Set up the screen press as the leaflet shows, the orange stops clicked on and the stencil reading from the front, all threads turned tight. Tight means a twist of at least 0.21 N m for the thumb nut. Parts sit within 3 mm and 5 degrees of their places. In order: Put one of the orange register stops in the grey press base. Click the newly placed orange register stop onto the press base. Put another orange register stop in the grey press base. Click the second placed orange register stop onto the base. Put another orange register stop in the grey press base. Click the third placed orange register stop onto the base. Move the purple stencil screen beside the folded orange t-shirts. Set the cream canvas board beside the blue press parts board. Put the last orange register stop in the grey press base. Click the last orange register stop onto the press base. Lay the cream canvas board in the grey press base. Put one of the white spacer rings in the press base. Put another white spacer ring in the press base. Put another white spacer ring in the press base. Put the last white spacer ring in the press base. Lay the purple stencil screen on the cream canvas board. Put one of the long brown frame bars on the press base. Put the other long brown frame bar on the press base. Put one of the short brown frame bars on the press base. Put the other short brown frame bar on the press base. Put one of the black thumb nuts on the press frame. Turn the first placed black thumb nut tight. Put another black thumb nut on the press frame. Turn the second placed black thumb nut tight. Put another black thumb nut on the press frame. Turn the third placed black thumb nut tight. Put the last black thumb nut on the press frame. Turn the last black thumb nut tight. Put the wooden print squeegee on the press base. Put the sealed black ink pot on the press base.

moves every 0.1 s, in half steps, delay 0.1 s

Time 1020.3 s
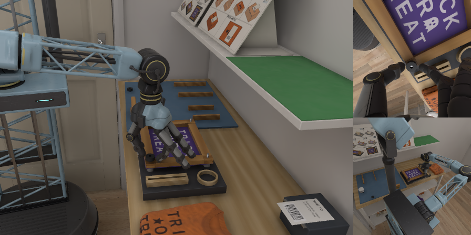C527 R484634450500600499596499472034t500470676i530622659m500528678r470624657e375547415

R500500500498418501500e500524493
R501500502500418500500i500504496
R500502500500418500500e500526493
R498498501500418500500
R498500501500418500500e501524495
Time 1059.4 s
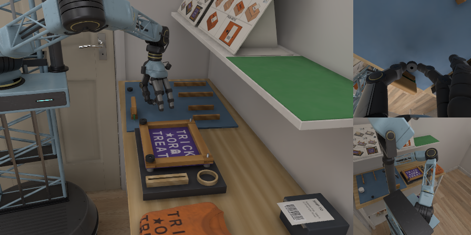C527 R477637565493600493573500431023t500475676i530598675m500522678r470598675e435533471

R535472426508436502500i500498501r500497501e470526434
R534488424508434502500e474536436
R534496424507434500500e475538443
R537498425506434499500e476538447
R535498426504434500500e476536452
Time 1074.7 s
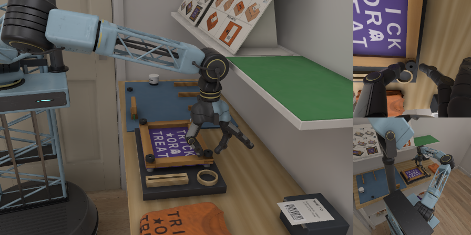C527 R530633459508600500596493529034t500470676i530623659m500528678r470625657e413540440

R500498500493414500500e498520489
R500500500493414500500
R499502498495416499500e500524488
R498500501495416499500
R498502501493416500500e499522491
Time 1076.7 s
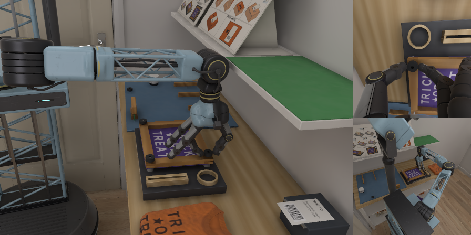C527 R529634458507600501401507489027t500474676i530622660m500525678r470625657e412560431

Rt500512496i500493506m500480493r500493506
R500498500500508500500i500493506m500481493r500492506e500486504
R500500500502538499500t500512496i500492506m500481493r500492506e503446517
R500500500504568500500i500494505r500492506e503420528
R500500500505584501500r500492505e506408541
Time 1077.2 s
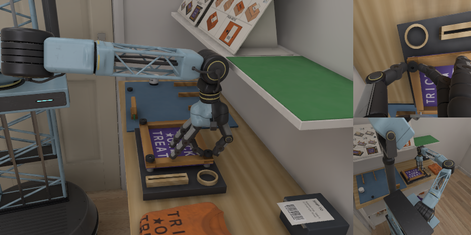C527 R529634458508600500401508509024t500476675i530611668m500523677r470614666e412555433

R501500502505588501500i500498501r500492505e511404554
R501500502505588501500i500497502r500492505e514400566
R500502500507586500500i500495503r500492505e521408574
R500500500507586500500e516432562
R500500500507588500500
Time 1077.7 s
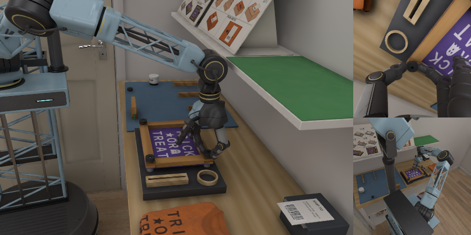C527 R529634459508600500438505579023t500476675i530606672m500523677r470602673e415530448

R502502499507590500500t500511497i500498501r500498501
R503502501505590501500
R503500501505590501500t500510497i500498501m500480493
R503500501507590500500
R503500501507592500500i500498501r500499500
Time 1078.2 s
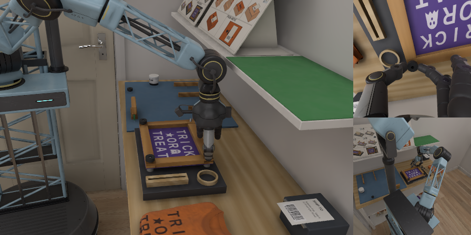C527 R529634458508600500518499598023t500477675i530602673m500523678r470599675e418521458

R503498501507592500500
R503498501507590500500
R503500501507590500500i500498501r500497501e509488523
R503500501507590500500
R502500499507592500500
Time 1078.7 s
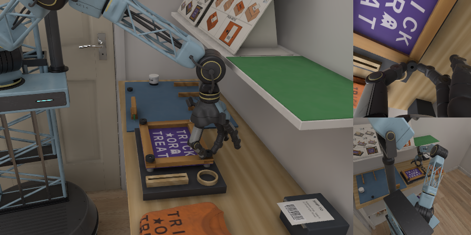C527 R529634459507600500586494550023t500476675i530601674m500522678r470597675e420516466

R503500501507594500500
R504500500506594499500
R503500498506594499500i500498501m500482493r500499500
R502500499507594500500
R502502499507594500500m500484494
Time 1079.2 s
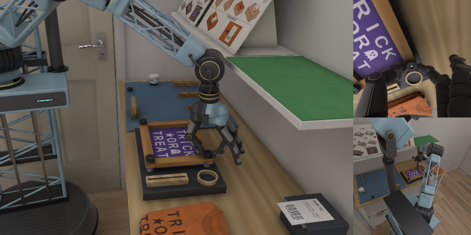C527 R529634459507600500593493464023t500475675i530599675m500521678r470595676e423513475

R502502499506596499500
R502502499504596500500
R502502499505594501500t500511497i500499500m500486494
R502502499507594500500
R502502499507594500500t500511497i500499500m500487495
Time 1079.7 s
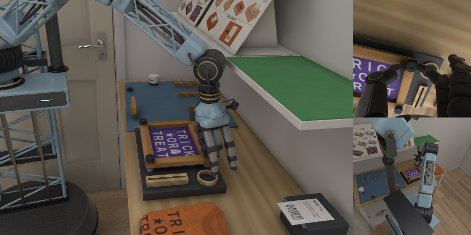C527 R529634459508600501530498405023t500474675i530597676m500521677r470594676e427510485

R500502500505594501500i500498501e513498530
R500500500505594501500
R502500499505594501500
R502500499505594501500
R502500499507594500500t500510497i500499500m500490496
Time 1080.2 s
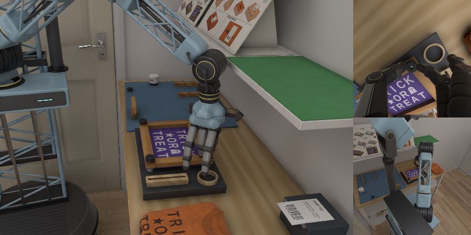C527 R529634458508600501445505417023t500474676i530595676m500521677r470594676e430510494

R500500500507596500500t500504499m500495499
R500500500505596501500t500499500i500501500m500499500
R500500500505572501500t500498500i500501500m500499500
R498502501503534501500t500498500m500499499
R498504501t500497500
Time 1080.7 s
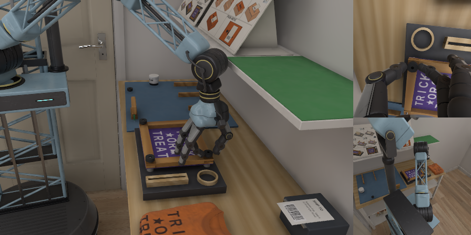C527 R529633458508600501402508480027t500474676i530596676m500524678r470594676e433510503

Rt500497500i500502499m500501499r500502499
Rt500497500m500502499
Rm500502499
R499500503498480501500m500502500
R500498504496442500500m500501500
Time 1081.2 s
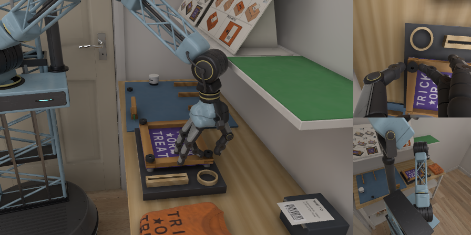C527 R529634459508600500403508479032t500470676i530597676m500526677r470596675e433510503

R499496503496416500500
R498496501495406499500m500499500
R500500500495406499500i500510494m500500501r500511495
R500500500495406499500i500516490m500501501r500516491
R500502500495408499500i500516490r500515491
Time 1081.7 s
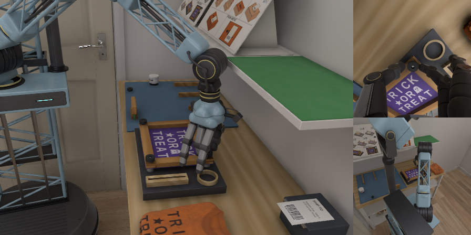C527 R530633459508600501447505415033t500470676i530602673m500527678r470601673e431509496

R499500498495408499500i500512492r500512492
R500500500493406500500i500510493r500510493
R500500500493406500500i500509493r500509494
R500500500495408499500i500507494r500508494
R499498498495408499500i500505496m500501500r500505496
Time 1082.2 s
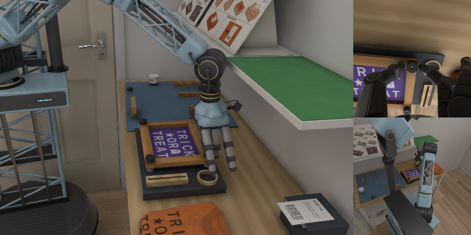C527 R530634459507600500532498405034t500470676i530621661m500527678r470621661e428510487

R499498498495408499500r500503498
R499498503495408499500r500502498e485510460
R500498500493406500500
R499498498493406500500
R501498502495408499500
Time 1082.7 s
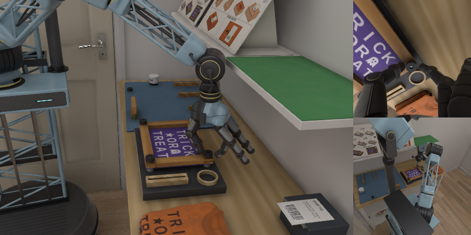C527 R530633459507600500593493464034t500470676i530624657m500528678r470624657e424512477

R498500501495408499500
R498500501495408499500
R500500500493408500500
R499500498493408500500
R500502500495406499500
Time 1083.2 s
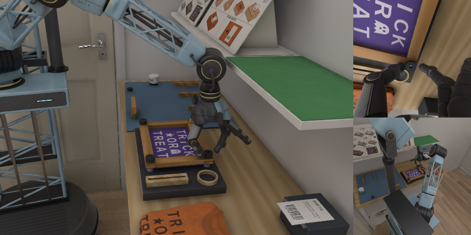C527 R530633459507600500587493549035t500470676i530624657m500528678r470624657e421515468

R500500500495406499500
R500500500493408500500e488522465
R498502501493410500500
R497502499495412499500
R500500500495412499500
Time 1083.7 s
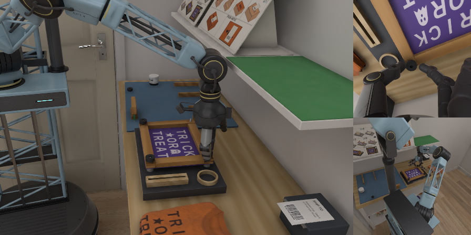C527 R530634459507600500519498598035t500470676i530624657m500528678r470624657e418521459

R500500500493412500500
R500500500493410500500
R497498499495410499500
R497498499495412499500
R499498498495412499500e493526472
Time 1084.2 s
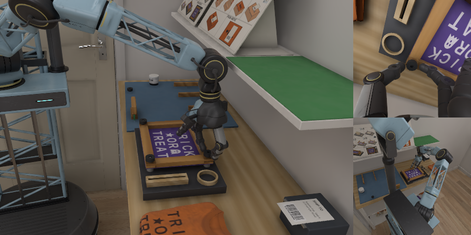C527 R529633459508600500439504579035t500470676i530624657m500528678r470624657e416526452

R499502503493410500500t500501500m500498500e490550455
R500504500493412500500t500505500m500495500e487578438
R499504498495414499500m500495500e487586438
R501502497496432498500t500505500m500495500
R500500500497466499500t500502499m500496498r500499500e497522488
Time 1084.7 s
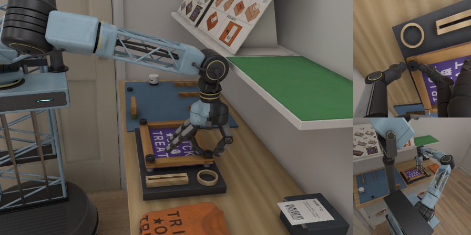C527 R529634459508600500401507510027t500474676i530624657m500525678r470624657e413541439

Rt500506498i500497502m500489496r500495504
R500500500500500500500t500510496i500493506m500482493r500493506
Rt500511496i500492506m500480493r500492506
Rt500511496i500492506m500480493r500492506
R500498500500516500500t500511496i500492506r500492506
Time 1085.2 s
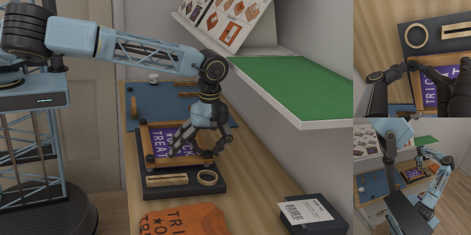C527 R529634459508600500400508501023t500476675i530617663m500523677r470617663e412544438

R500498500503550501500i500492505r500492505e504470519
R500500500505576501500i500492505r500492505e509434543
R500500500507586500500i500492505r500492505e517412567
R500498500507588500500i500492505r500492505e518416573
R500498500505588501500i500492505r500492505
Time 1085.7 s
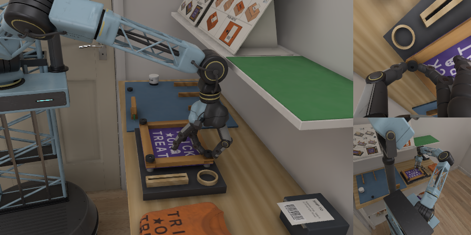C527 R529634459508600500417506555022t500476675i530606671m500522677r470605671e414532446

R500500500505586501500i500492504r500491504
R500500500507586500500
R500500500507590500500
R500500500505592501500i500497501r500498501
R500500500505590501500
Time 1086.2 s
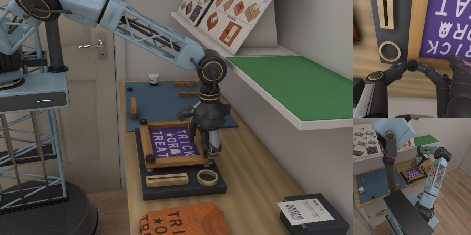C527 R529634459508600500485501599022t500477675i530597676m500522678r470595676e417522457

R501498502507590500500
R501498502507592500500
R501498502507592500500
R501498502507592500500
R501498502507592500500
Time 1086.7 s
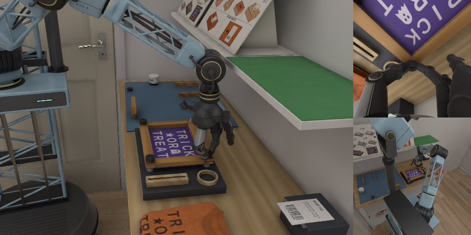C527 R529634458508600500565495576022t500476675i530595676m500522678r470594676e420516466

R501498502507592500500
R501498502507592500500
R503498501507592500500
R503498501507594500500t500510497m500483493
R503498501507596500500
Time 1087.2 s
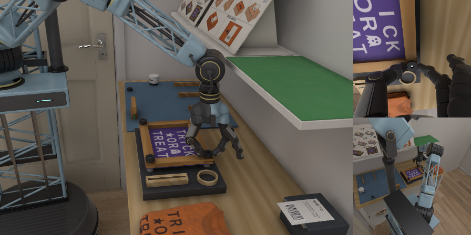C527 R529634459507600500600493499022t500476675i530595676m500521678r470594676e424513475

R503500501506596499500
R503500501506596499500
R503500501506596499500m500484494
R503500501507594500500
R503500501507594500500m500485494
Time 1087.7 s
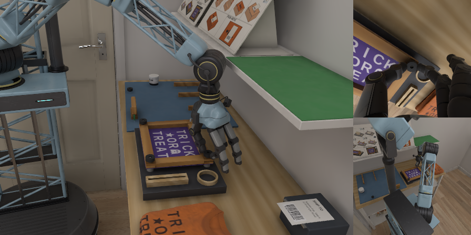C527 R529634459507600501560496420022t500475675i530595676m500521678r470594676e427511485

R503500501505596501500
R503500501504596500500
R503500501504596500500e511498531
R503498501507596500500
R503498501507596500500
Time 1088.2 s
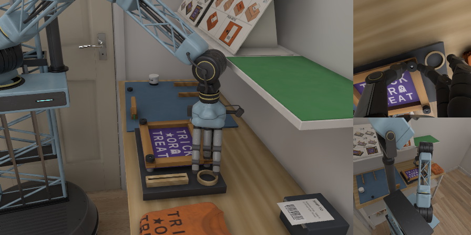C527 R529634459507600501475503403022t500475675i530595676m500521678r470594676e430510494

R502498499505594501500
R502498499505594501500
R500498500507596500500
R500498500507594500500
R500498500505592501500t500508498m500486495
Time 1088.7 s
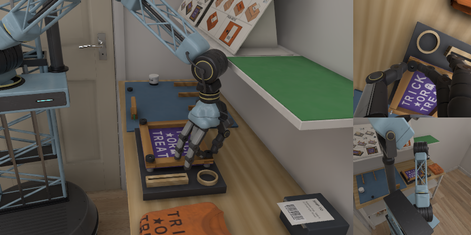C527 R529634459508600501409508460022t500476675i530595676m500522678r470594676e433510503

R500498500505592501500t500504499m500493498
R500498500505592501500t500499500m500499500
R500500500505578501500m500501500
R500500500503542501500t500499500
Rt500499500m500500499
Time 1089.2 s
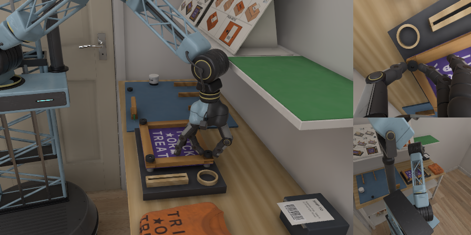C527 R529634459508600501407507536025t500475675i530595676m500524678r470594676e437513512

Rt500497500m500501499
Rt500496500m500502499
Rt500497500
R498500501500486500500t500499500
R498498501497450499500t500499500i500514493m500501500r500514493
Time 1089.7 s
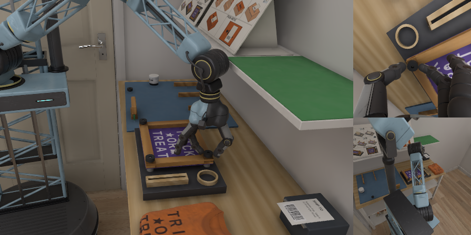C527 R529634459508600501407507536031t500472675i530595676m500527677r470594676e437513513

R499498498495420499500t500498500i500517491r500517491
R500498500495408499500i500517490m500501501r500517490
R500498500493406500500i500516489r500516489
R500498500493406500500i500514489r500514490
R498498501495404499500t500499501r500511492
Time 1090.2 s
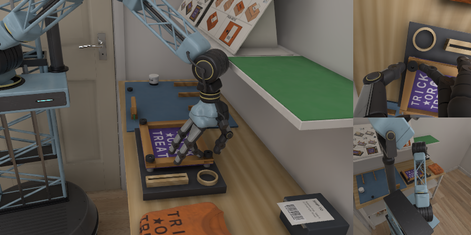C527 R529634459507600501408507461034t500470675i530616664m500528678r470616664e434511505

R500500500495404499500i500506495r500506495
R500500500493406497500
R500500500493406497500
R499500498495404499500r500502498
R499502498493404500500
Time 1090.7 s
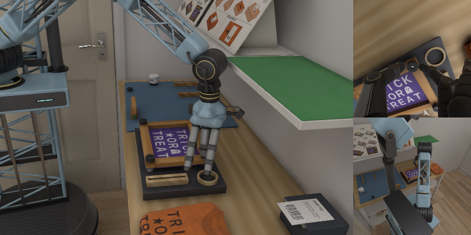C527 R529634459508600501474503404035t500469676i530625657m500528678r470623659e431510496

R500502500493406500500
R499500503495406499500r500503497
R500498500495406499500
R499498498493406500500
R498498501493406500500
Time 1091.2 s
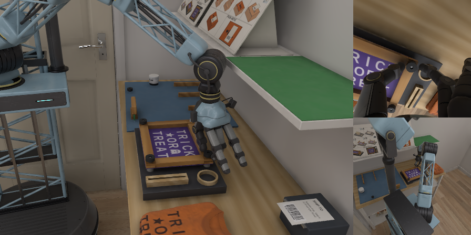C527 R530634459508600501559496419035t500469676i530625657m500528678r470622659e427510487

R498498501495406499500
R500498500495404499500
R500498500495404499500
R500498500493406500500
R499498498493406500500
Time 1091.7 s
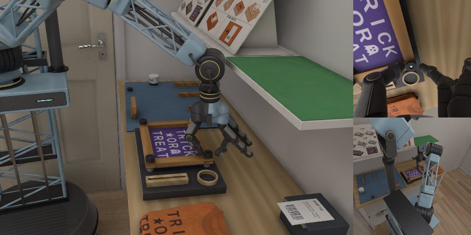C527 R530633459508600501600492496035t500469676i530625657m500528678r470622659e424512477

R500500500495406499500
R500502500495406499500
R498500501493406500500
R498498501493408500500
R498500501495410499500
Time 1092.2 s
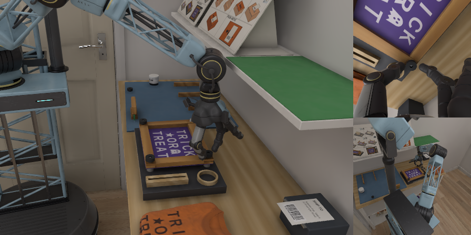C527 R530633459507600500566495575035t500469676i530625657m500528678r470622659e421515468

R499502498495410499500
R500502500495410499500
R501500502495408499500
R499500498493408500500e488524465
R499498498492410498500
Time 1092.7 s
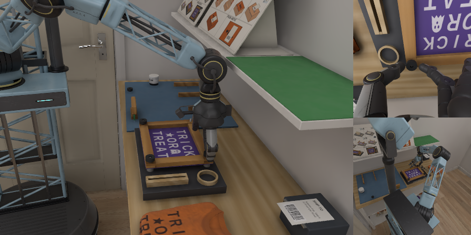C527 R530634459507600501486500599035t500469676i530625657m500528678r470622659e418520460

R498500501495410499500
R500498500495410499500
R500500500495412499500
R498500501493412500500t500503500m500497500r500502498e488538461
R498502501493410500500t500506500m500494500e484568438
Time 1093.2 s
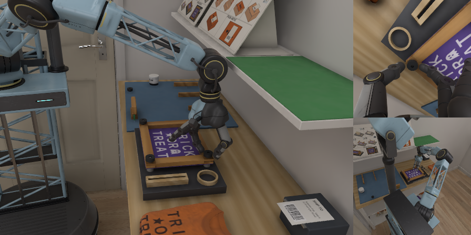C527 R529633459507600500417506555035t500469676i530625657m500528678r470622659e416526452

R499504498495412499500e482592427
R501502497496438498500t500502499m500497499e487574447
R500500500497474499500t500505498i500497503m500492497r500502498
Rt500508497i500493506m500486495r500497502
Rt500509497i500493506m500484495r500493505
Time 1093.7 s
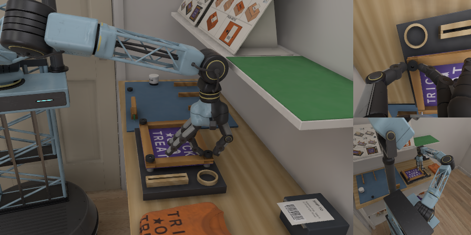C527 R529634459507600500400507503025t500475675i530624658m500524678r470620661e413542439

Rt500510497i500492506m500481494r500492506
R500500500503528501500t500511496i500492506m500480492r500495503e504470519
R501500502505564501500i500492506m500480493r500499501e515430552
R501498502505586501500t500510497i500492505m500482494r500501500e518418566
R501498502505592501500i500492505m500483494
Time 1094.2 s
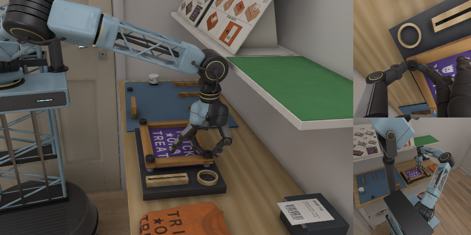C527 R529634459507600500406507534022t500476675i530612668m500522678r470606671e414535444

R501500502507590500500t500509497i500493505m500484494r500501499
R501500502507588500500i500492505m500485494r500498501
R501502502505588501500t500508498i500495503m500486495r500496502
R501502502505590501500i500501499r500496503
R501500502505590501500i500501499r500496502
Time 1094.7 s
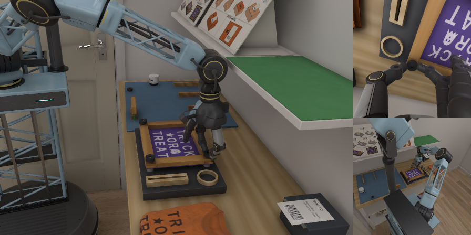C527 R529634459507600500463503593022t500476675i530601674m500522678r470605672e417524454

R501502502507588500500t500508498i500499500m500487496
R501502502507588500500t500507498m500488496r500501499
R499502503507590500500i500497501m500489496r500498501
R499500503507592500500i500496502r500497502
R501500502508592502500t500506498m500490496r500496502
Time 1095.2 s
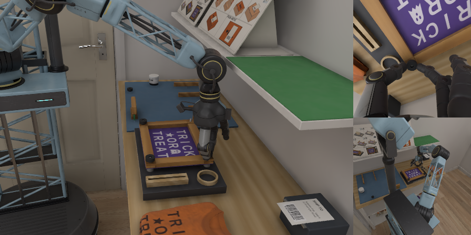C527 R530634459508600500545497589022t500476675i530600674m500521678r470603673e419518462

R502502503508592502500i500496502
R500502504507592500500m500491497
R500500504507592500500t500508498m500490497r500499500
R500502504507592500500t500511497m500488496r500498500e512492528
R502502503507592500500i500499500m500487495r500498501
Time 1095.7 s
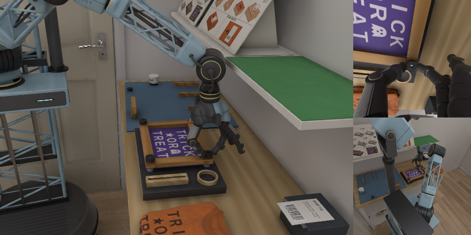C527 R530634458507600500597493522022t500475675i530596676m500521678r470599675e422514471

R500502504507592500500t500510497m500488495r500497501
R503502505507592500500t500509497m500489496r500497501
R503502505507594500500
R503504505507594500500
R503504505505594501500
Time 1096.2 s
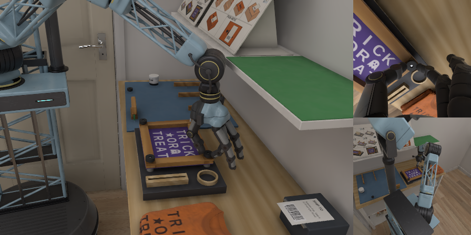C527 R529634458507600501579495439022t500475675i530595676m500520677r470594676e425512480

R502504503504596500500
R504504502506596499500
R504504502507596500500
R504504502507596500500
R505502504505596501500t500510497m500488496
